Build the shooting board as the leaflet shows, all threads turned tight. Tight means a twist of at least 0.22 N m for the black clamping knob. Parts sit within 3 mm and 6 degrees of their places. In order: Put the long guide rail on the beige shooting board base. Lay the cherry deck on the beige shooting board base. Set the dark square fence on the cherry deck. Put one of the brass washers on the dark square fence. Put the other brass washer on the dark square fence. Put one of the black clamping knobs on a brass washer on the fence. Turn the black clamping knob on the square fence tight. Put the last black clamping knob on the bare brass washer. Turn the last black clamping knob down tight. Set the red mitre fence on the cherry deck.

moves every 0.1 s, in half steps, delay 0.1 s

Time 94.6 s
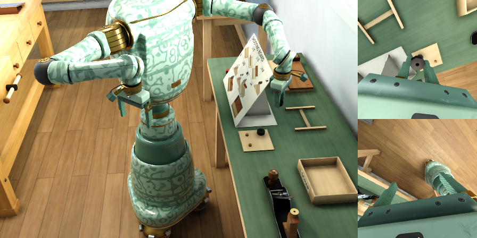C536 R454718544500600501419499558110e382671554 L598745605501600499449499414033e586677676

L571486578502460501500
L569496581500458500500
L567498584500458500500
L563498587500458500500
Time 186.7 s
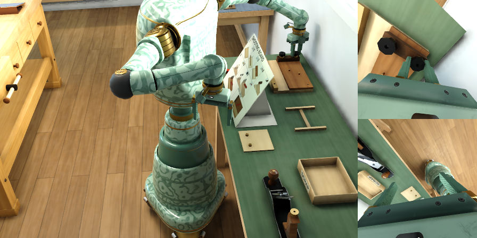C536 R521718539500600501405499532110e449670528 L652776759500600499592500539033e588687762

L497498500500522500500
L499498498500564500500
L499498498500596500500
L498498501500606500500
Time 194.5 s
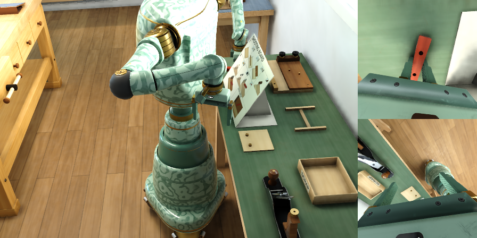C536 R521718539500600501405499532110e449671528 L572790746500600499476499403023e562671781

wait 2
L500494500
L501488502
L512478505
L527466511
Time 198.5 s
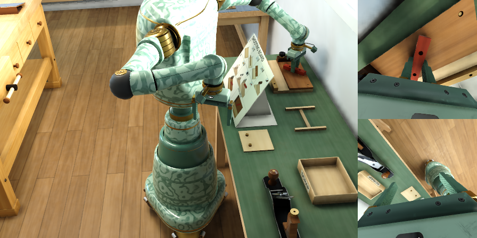C536 R521718539500600501405499532110e449671528 L643780724501600500430500428023e590690759

L499508498
hold
hold
hold
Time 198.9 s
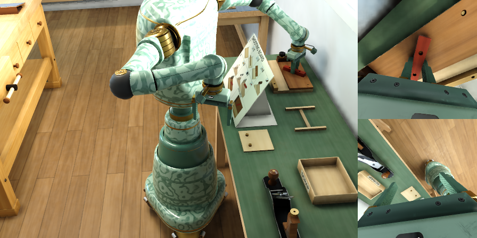C536 R521718539500600501405499532110e449671528 L643782724501600500430500428023e590691758

L499500498498500501516
hold
L500500500500500500500
hold
L498494501
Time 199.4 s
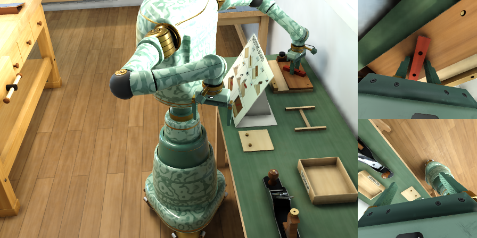C536 R521718539500600501405499532110e449671528 L643782724500600499430500428039e590691758

L498486501
L500474497
L499460490
L495448473
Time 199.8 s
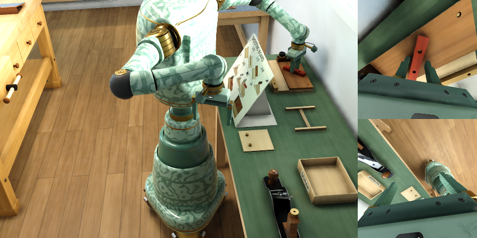C536 R521718539500600501405499532110e449671528 L643778723500600499430500428039e590690759

L493440451
L486436436
L476434428
L463432432
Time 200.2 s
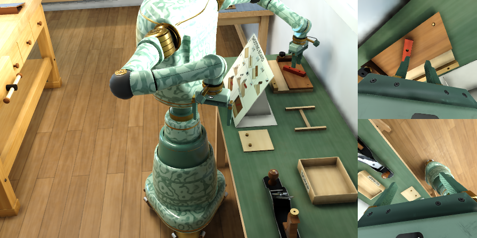C536 R521718539500600501405499532110e449671528 L640763710501600499430500428039e590685759

L450432440
L435434460
L424436481
L419440500
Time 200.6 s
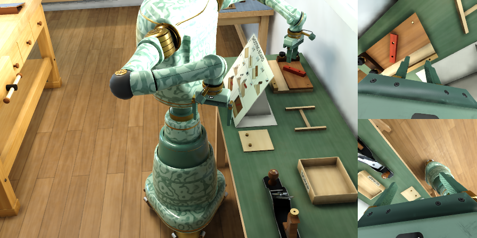C536 R521718539500600501405499532110e449671528 L629750701501600500430500428039e590682761

L419448516
L431460521
L449474520
L471486512
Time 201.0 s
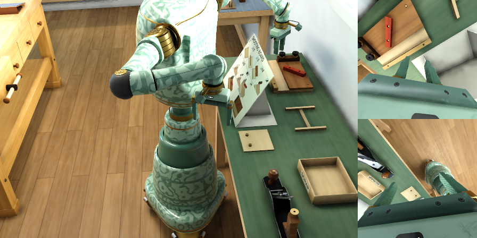C536 R521718539500600501405499532110e449671528 L613739704501600499430500428039e582677769

L488494505
hold
hold
hold
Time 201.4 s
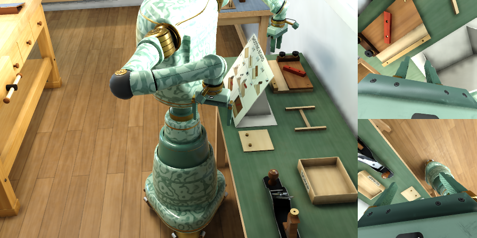C536 R521718539500600501405499532110e449671528 L610738705500600499430500428039e579676771

hold
hold
hold
hold
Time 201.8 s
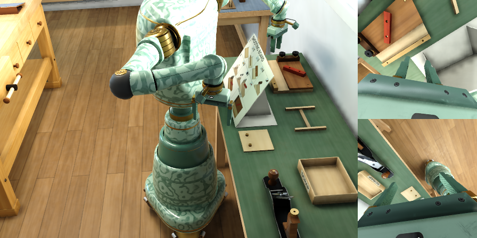C536 R521718539500600501405499532110e449671528 L610738705500600499430500428039e579676771

hold
hold
hold
hold
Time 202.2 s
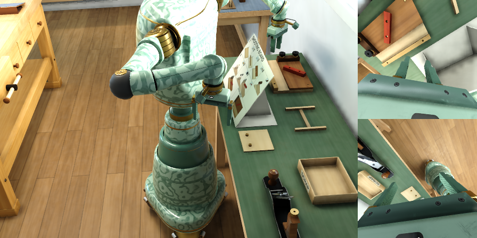C536 R521718539500600501405499532110e449671528 L610738705500600499430500428039e579676771

done
